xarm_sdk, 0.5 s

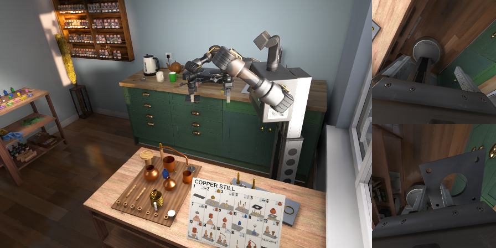R 545 -421 214, 0 0 -100, -7 -100 0, 32. L 311 -62 385, 0 0 -100, 0 -100 0, 110. Base. Camera 540 1441 1079, 3 -86 -51, -100 0 -7
right.set_servo_cartesian([544.6, -421.5, 214.0, -179.9, 0.0, -3.8])
right.set_gripper_position(246)
left.set_servo_cartesian([311.0, -61.9, 385.0, -180.0, 0.1, 0.0])
left.set_gripper_position(850)
base.move(0.0, 0.0, 0.0)

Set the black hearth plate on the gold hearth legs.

right.set_servo_cartesian([544.5, -421.0, 214.6, -180.1, 0.0, -3.7])
right.set_gripper_position(1)
left.set_servo_cartesian([310.4, -61.0, 385.6, -180.0, 0.0, 0.0])
base.move(0.0, 0.0, 17.4)
